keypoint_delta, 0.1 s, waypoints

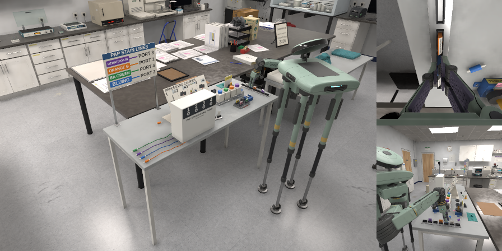R 599 1083 2346, -16 97 18, -75 0 -66, 6. Base. Camera 2023, 0 55 83, 100 1 0

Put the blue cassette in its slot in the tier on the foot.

R500489500495501497504501504 B500500500
